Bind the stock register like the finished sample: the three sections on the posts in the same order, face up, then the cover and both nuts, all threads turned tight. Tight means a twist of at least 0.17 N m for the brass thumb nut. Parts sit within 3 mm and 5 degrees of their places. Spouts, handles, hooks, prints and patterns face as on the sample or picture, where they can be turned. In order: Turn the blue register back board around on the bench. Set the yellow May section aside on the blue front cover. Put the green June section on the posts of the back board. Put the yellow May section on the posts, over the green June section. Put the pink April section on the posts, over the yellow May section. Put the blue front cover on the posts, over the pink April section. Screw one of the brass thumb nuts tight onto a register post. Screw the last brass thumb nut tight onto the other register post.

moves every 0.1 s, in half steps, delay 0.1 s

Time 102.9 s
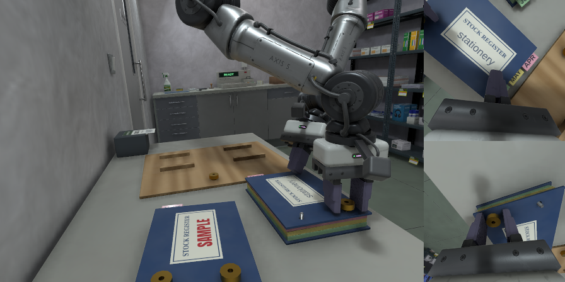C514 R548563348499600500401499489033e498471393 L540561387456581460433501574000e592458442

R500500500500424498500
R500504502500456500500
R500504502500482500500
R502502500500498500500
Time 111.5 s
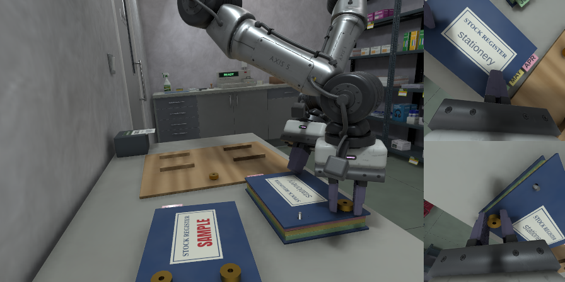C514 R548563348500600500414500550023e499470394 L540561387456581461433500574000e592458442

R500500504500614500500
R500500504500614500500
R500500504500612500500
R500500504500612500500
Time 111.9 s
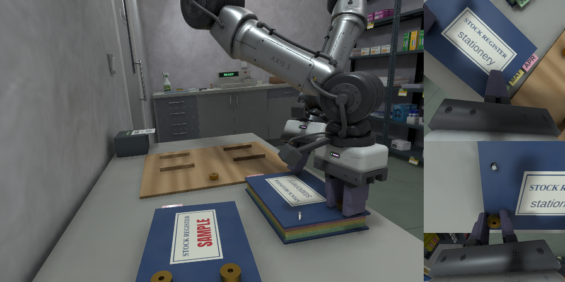C514 R548563347499600500475500597023e500470395 L540561387456581461433500574000e592458442

R500500504500612500500
R500500504500614500500
R500500504500614500500
R502500504500614500500
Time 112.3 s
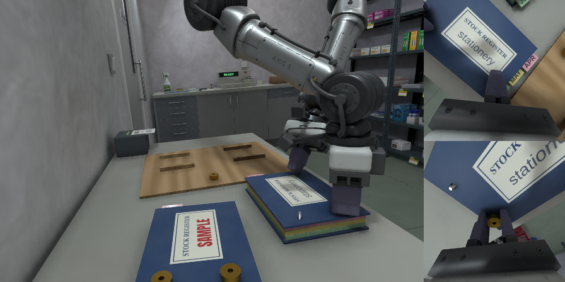C514 R548563347500600500551500586023e502470396 L540561387456581461433500574000e592458442

R502500504500612500500
R502500504500612500500
R502500504500612500500
R502500504500614500500
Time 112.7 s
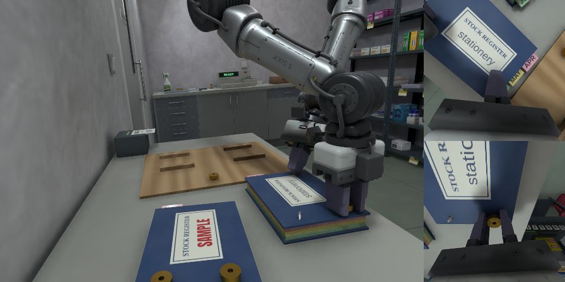C514 R548563347500600500594500534023e503470397 L540561387456581461433500574000e592458442

R502500504500614500500e513500513
R502500504500612500500
R502500504500612500500
R502500504500612500500
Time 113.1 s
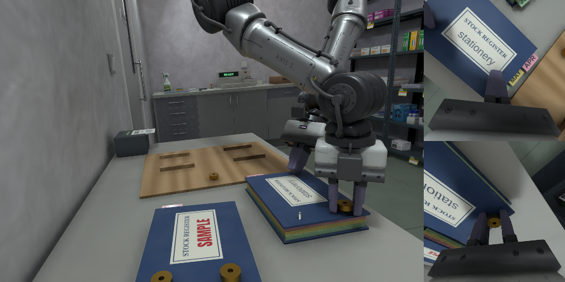C514 R548563347499600500586501449023e505470399 L540561387456581461433500574000e592458442

R502500504500612500500
R502500504500614500500
R502500504500614500500
R502500504500612500500
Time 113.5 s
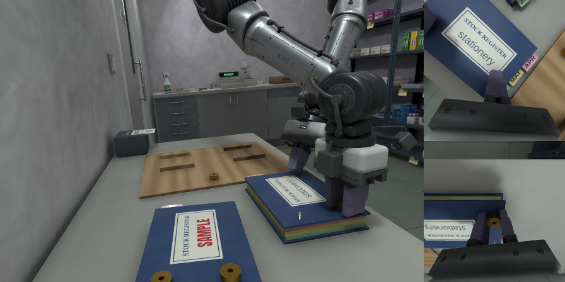C514 R548563347499600500525500403023e507469399 L540561387456581461433500574000e592458442

R502500504498608500510
R502500504498582500500
R502500504500550498500
R500500502500522500500
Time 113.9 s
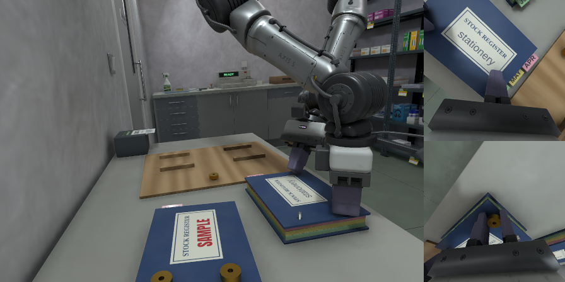C514 R548563348499600500456500410026e508468400 L540561387456581461433500574000e592458442

R498500500500508500500
hold
hold
hold
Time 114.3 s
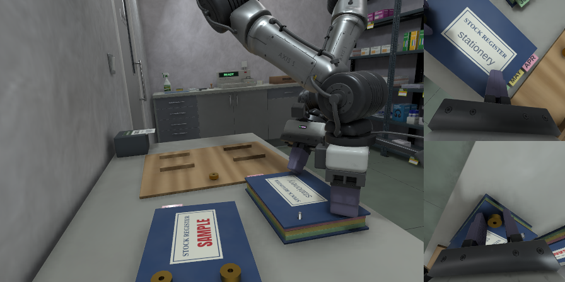C514 R549563348500600500447500415033e508468400 L540561387456581460433500574000e592458442

hold
R500502502500470500500
R500502502500438500500
R498502502500410500500
R498500502500398500500
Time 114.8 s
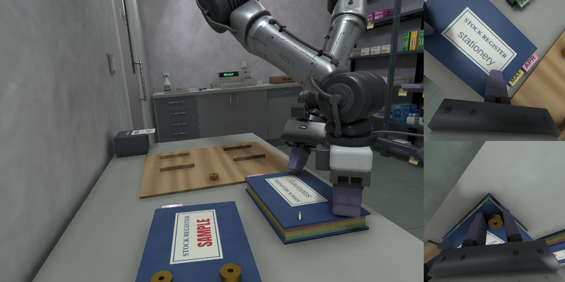C514 R549563348500600500466500406033e508469400 L540561387456581460433500574000e592458442

R498500502500392500500
R500500502502390500500
R500500500500390500500
R500500498500390500500
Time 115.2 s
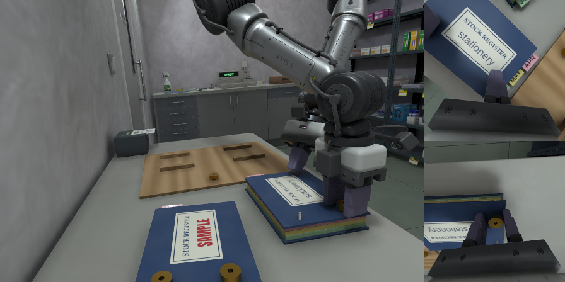C514 R548563348500600500539500408033e506469400 L540561387456581460433500574000e592458442

R498502502500390500500
R500500500500390500500
R500500502500390500500
R498500502500390500500
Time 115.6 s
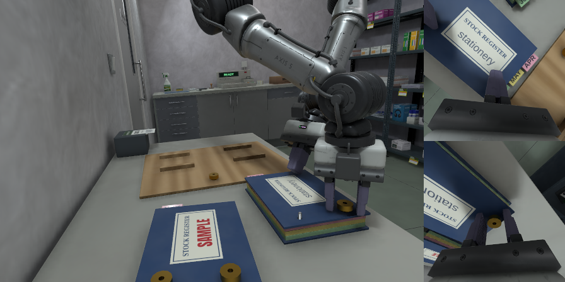C514 R549563348500600500593500463033e505470399 L540561387456581460433500574000e592458442

R498502502502392500500
R500502502502390500500
R500500500500390500500
R498500502500390500500
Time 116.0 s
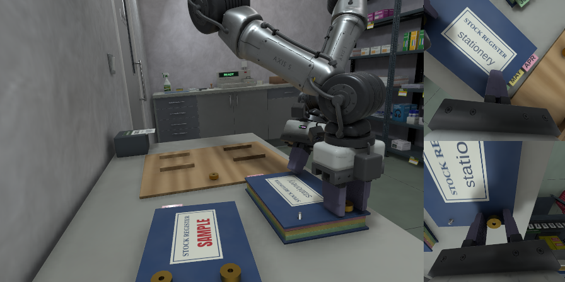C514 R549563348500600500592500539033e503470397 L540561387456581460433500574000e592458442

R498500502500390500500
R500500500500390500500
R500502502500392500500
R500500500500390500500
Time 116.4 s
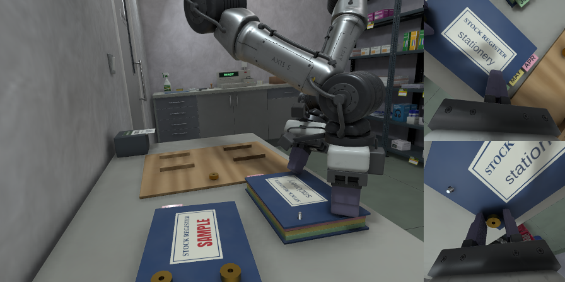C514 R548563348500600500538500593033e501471397 L540561387456581460433500574000e592458442

R500500502500390500500
R500500500500390500500e501496494
R498502502502390500500
R500500500500390500500
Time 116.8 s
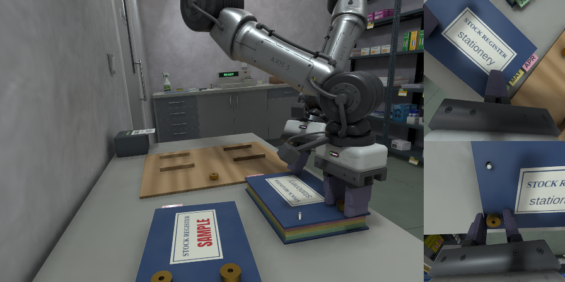C514 R548563348500600500462500592033e500471395 L540561387456581460433500574000e592458442

R498500500500390500500
R500500500500390500500
R500500500500390500500
R500500502500392500500
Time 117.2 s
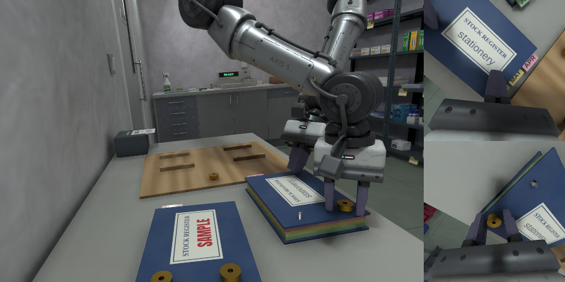C514 R548563348500600500408500538033e499470394 L540561387456581460433500574000e592458442

R498500502500392500500
R500502502502396500485
R500502502502422500500
R500500500500456500500
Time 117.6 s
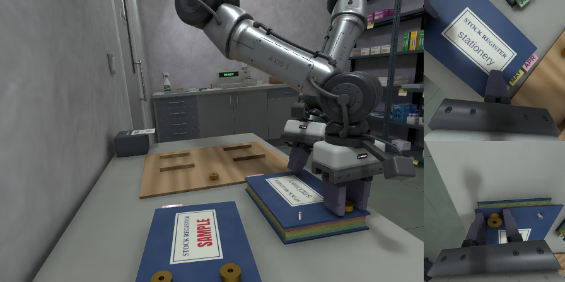C514 R548563348500600500407500464033e498470392 L540561387456581460433500574000e592458442

R498500502500482500500
R498500502500500500500
R502500502500526500500
R502500502500554500500
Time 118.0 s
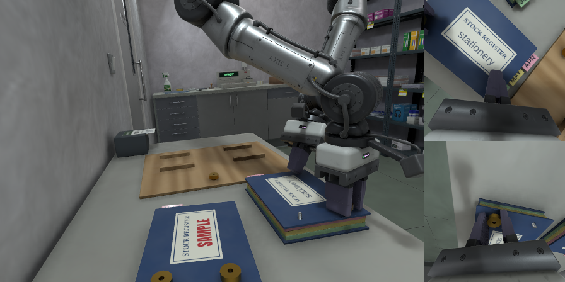C514 R548563348499600500416499446024e498470392 L540561387456581461433500574000e592458442

R502500502500582498500
R502500502500600500500
R502500502500608500500
R500500502500610500500
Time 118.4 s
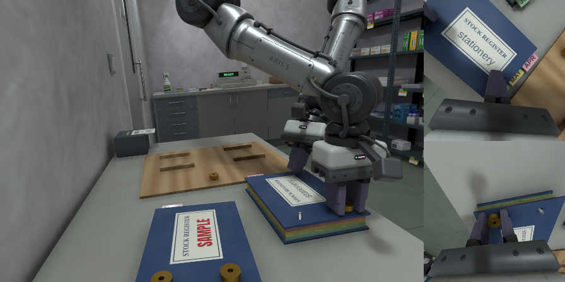C514 R548563348500600500400500495024e498470393 L540561387456581460433500574000e592458442

R500500502500610500500
R500500502500610500500
R500500502500612500500
R500500502500612500500
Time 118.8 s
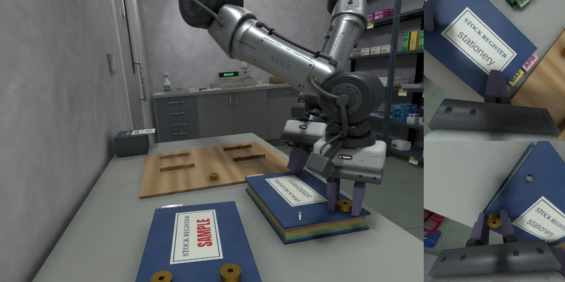C514 R548563348500600500426500567024e500470394 L540561387456581460433500574000e592458442

R500500502500610500500
R500500502500610500500
R500500504500610500500
R498500504500610500500
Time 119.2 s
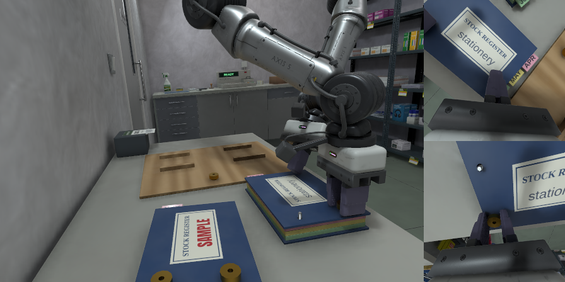C514 R549563348500600500486500599024e501470395 L540561387456581461433500574000e592458442

R500500504500610500500
R500500504500612500500
R500500504500612500500
R500500504500610500500
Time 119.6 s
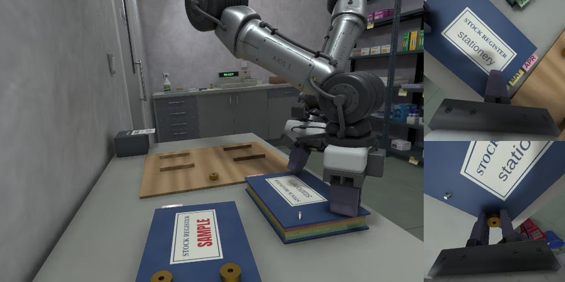C514 R548563347500600500567500574024e502470396 L540561387456581461433500574000e592458442

R500500504500610500500
R500500504502610500500
R499500506502610500500
R499500506500610500500
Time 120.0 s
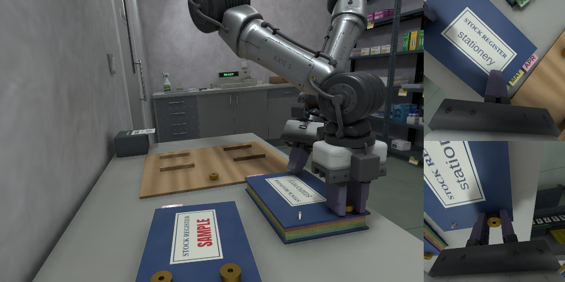C514 R548563347500600500600500504024e504470397 L540561387456581461433500574000e592458442

R501500506500612500500
R502500504502610500500
R502500504502610500500
R502500504500610500500
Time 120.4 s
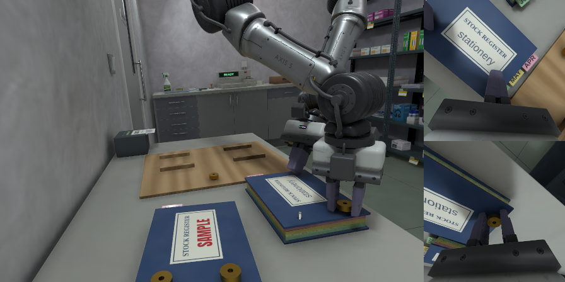C514 R548563347500600500574500432024e505469398 L540561387456581461433500574000e592458442

R502500504500612500500
R502498504500610500500
R502498504500610500500
R502500502500606500510
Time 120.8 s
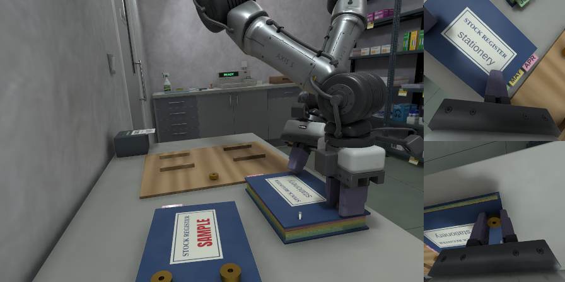C514 R548563348499600500504500400024e507469399 L540561387456581461433500574000e592458442

R502500502500578500509
R502498502500546500500
R502498502500522500500
hold
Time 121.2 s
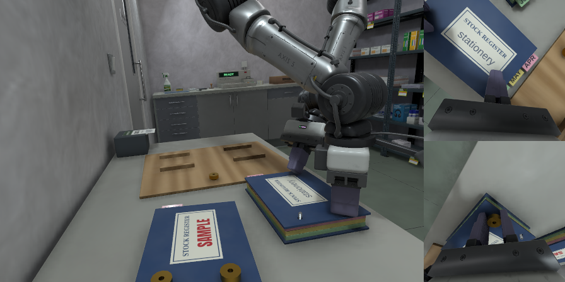C514 R548563348499600500450500413029e508468399 L540561387456581461433500574000e592458442

hold
hold
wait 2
R498502500500468500500
R498502500500436500500
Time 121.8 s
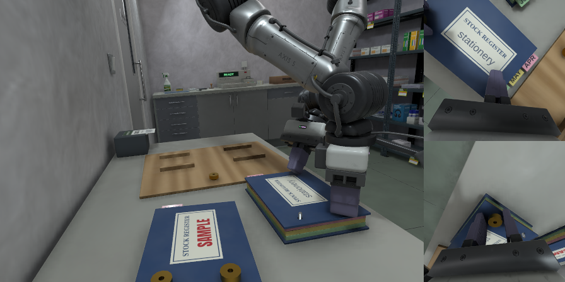C514 R549563348499600500447500415033e508468399 L540561387456581460433500574000e592458442

R498500502500412500500
R500500502500398500500
R500500502502392500500
R500500500502390500500
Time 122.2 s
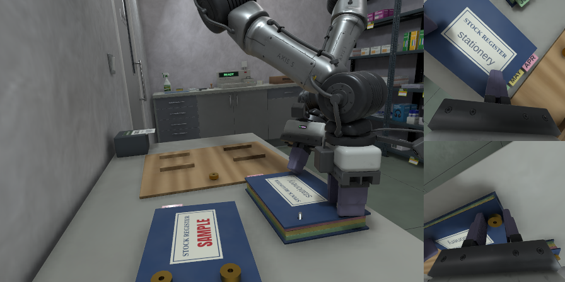C514 R549563348500600500501500400033e507469400 L540561387456581460433500574000e592458442

R498500500500390500500
R498502502500390500500
R500502502500390500500
R500500500502390500500e500500498
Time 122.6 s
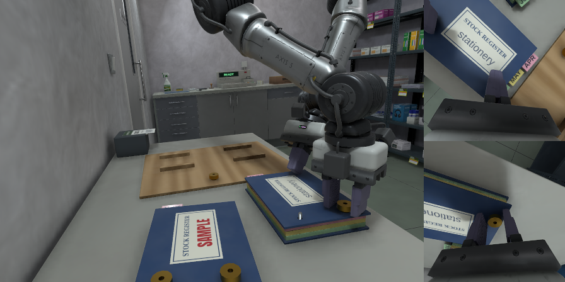C514 R548563348499600500571500430033e505470399 L540561387456581461433500574000e592458442

R500500500502392500500
R500500500500392500500
R498500500500390500500
R498500502502390500500
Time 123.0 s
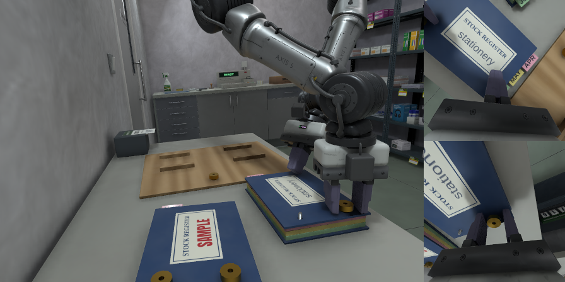C514 R549563348500600500600500500033e505470398 L540561387456581461433500574000e592458442

R500500502502390500500
R500500502500390500500
R498502502500390500500
R498502500500390500500
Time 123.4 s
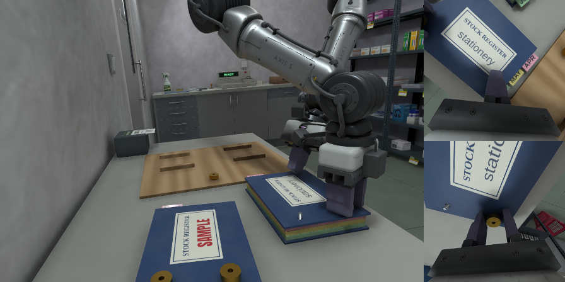C514 R549563348500600500571500571033e503470397 L540561387456581461433500574000e592458442

R500502500502390500500
R500500502502390500500
R500500500500390500500
R498500502500390498500
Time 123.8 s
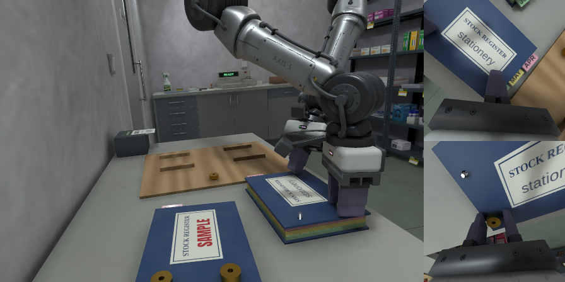C514 R549563348499600500500500600033e502470396 L540561387456581461433500574000e592458442

R500500502500390498500
R500500502500390500500
R500502500500390500500
R500500500500392500500
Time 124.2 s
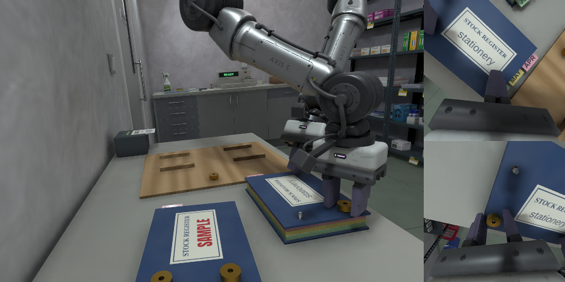C514 R549563348500600500429500571033e499471395 L540561387456581461433500574000e592458442

R498500502500392500500
R498500502500390500500
R498502500500390500500
R500500500500396500483
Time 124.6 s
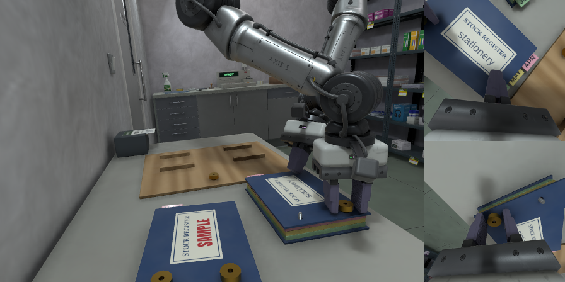C514 R548563348500600500400500501033e498471393 L540561387456581461433500574000e592458442

R500500500500424500500
R498500502500456500500
R500500502502482500500
R500502502502498500500
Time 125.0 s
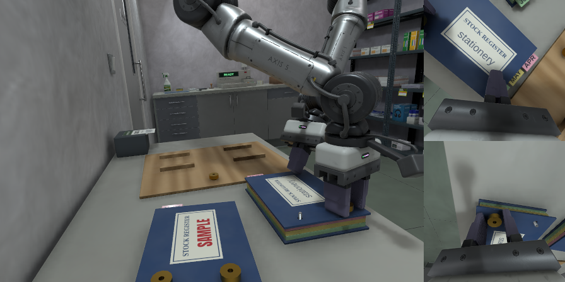C514 R548563348500600500415500448033e497471392 L540561387456581461433500574000e592458442

R502500500500526500500
R502500500498552500500
R502500500500580500500
R500500500500598500500
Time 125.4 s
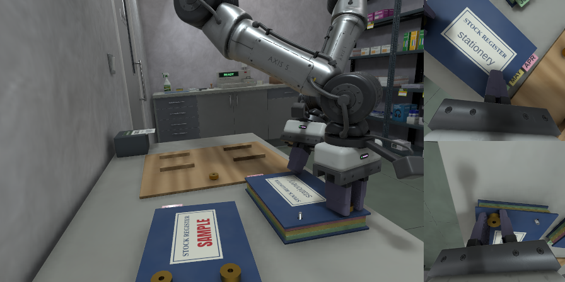C514 R548563348500600500408500461022e497471392 L540561387456581460433500574000e592458442

R500500500500608500500
R500500500500610500500
R500500500500608500500
R498500500500608500500
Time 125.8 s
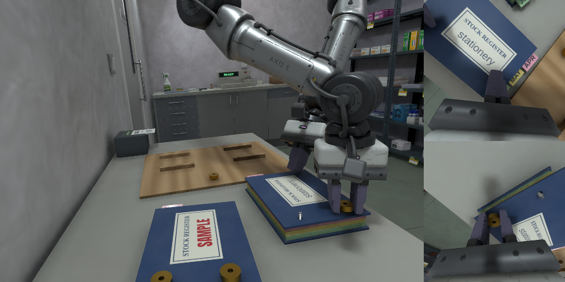C514 R549563348500600500403500524022e499471393 L540561387456581460433500574000e592458442

R498500500500608502500
R498500502500608502500
R498500502500610500500
R498500502500610500500
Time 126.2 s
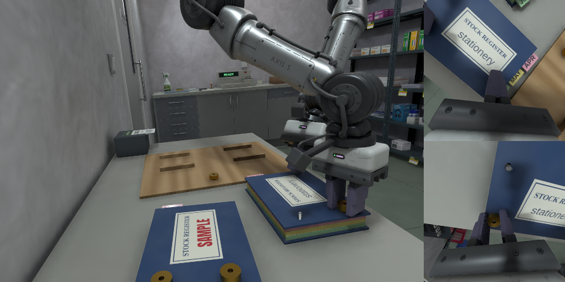C514 R549563348500600500455500589022e500471395 L540561387456581460433500574000e592458442

R498500502500608500500
R500500504500608502500
R500500504500610502500
R500500504502610500500
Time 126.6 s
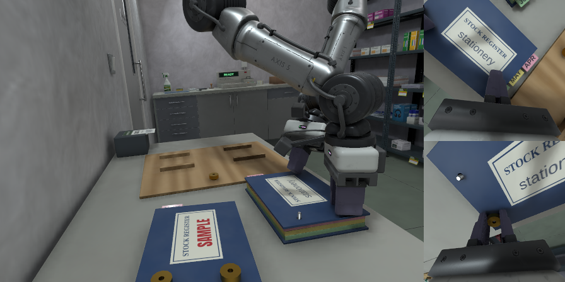C514 R548563347500600500530500595022e501471396 L540561387456581461433500574000e592458442

R500500504500610500500e513498511
R499500506500608500500
R499500506500610500500
R501500506502610500500
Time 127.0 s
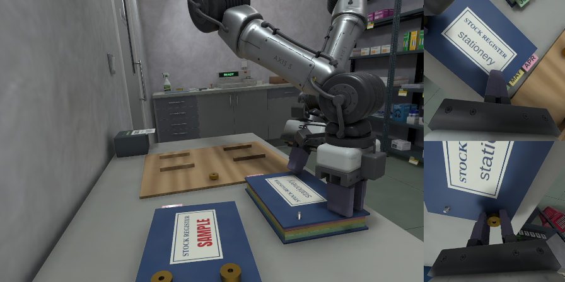C514 R548563347500600499588501548022e503470397 L540561387456581461433500574000e592458442

R501500506502610500500
R501500506500610498500
R503500506500610498500
R503500506500610500500
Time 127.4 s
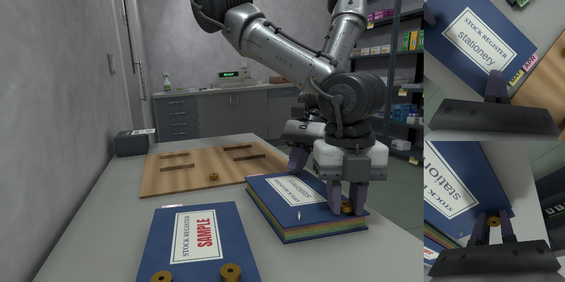C514 R548563347499600500596500473022e505470398 L540561387456581461433500574000e592458442

R503498506500610500500
R503498506500608498500
R504500504500594498500
R504500504500574498500
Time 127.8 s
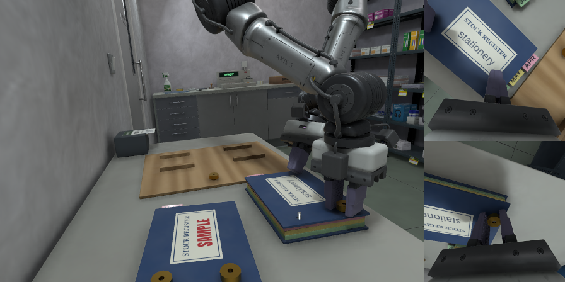C514 R548563347499600499559500419022e506469399 L540561387456581461433500574000e592458442

R504498504500544500500
hold
R504498504502504500504
hold
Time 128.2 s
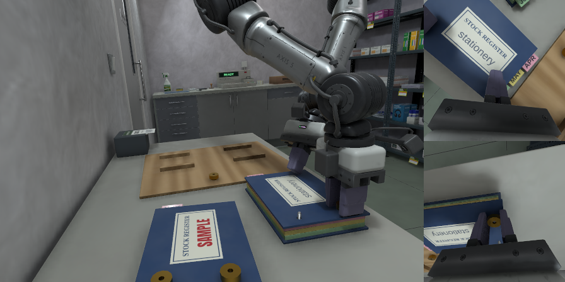C514 R548563348499600499519500402023e507469400 L540561387456581461433500574000e592458442

hold
hold
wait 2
R502498502500530498500
R502498502500562498500
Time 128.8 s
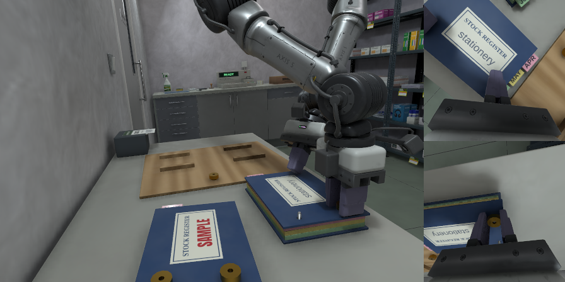C514 R548563348499600500518500402023e507469399 L540561387456581461433500574000e592458442

R502498502500582500500
R502500502500586500500
R502500504500578500490
R500500504500562500500
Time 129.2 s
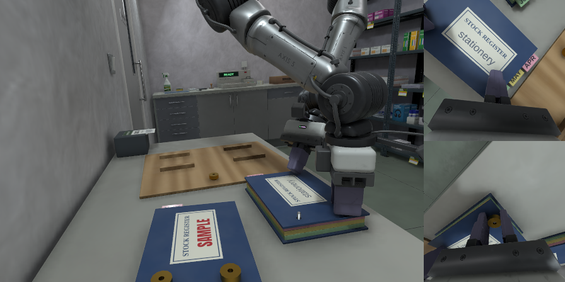C514 R548563347500600500463500407023e508468399 L540561387456581461433500574000e592458442

R500500504502536500504
hold
hold
hold
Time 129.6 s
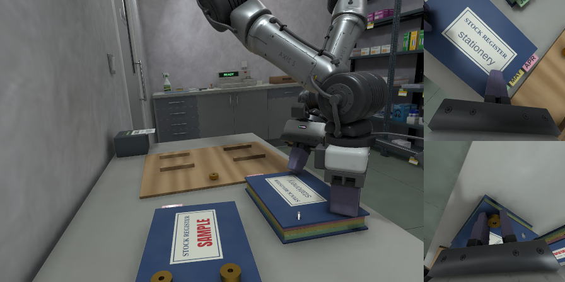C514 R548563347500600500444500417023e508468399 L540561387456581461433500574000e592458442

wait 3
L502506504
R502500504500502500506 L502500504
L508486505
L514474505
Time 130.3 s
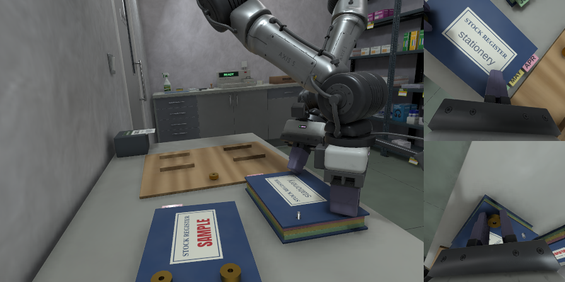C514 R548563348500600500444500417023e508468400 L540561388456581461433500574000e593458442

L514476503
hold
hold
hold
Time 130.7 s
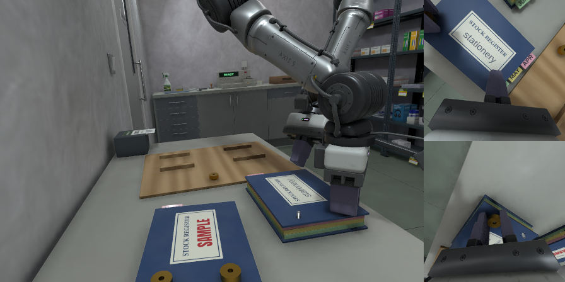C514 R548563348500600500444500417023e508468400 L541557388456581461433500574000e597456443

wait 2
L504500500
R500500500500500500509 L512498503
L529492509
R500500500500500500510 L549486515
R500498500500500500505 L565480518
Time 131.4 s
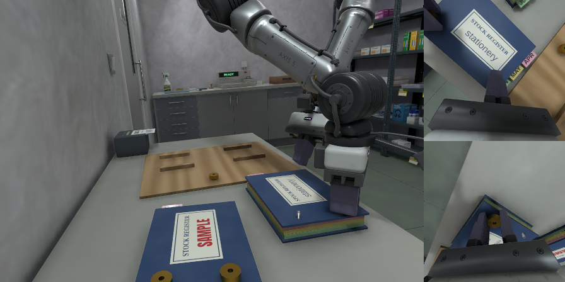C514 R548563348500600500444500417023e508468400 L544557389456581461433500574000e599455443

L566480520
L545486514
R500500502 L518496506
Re490506499
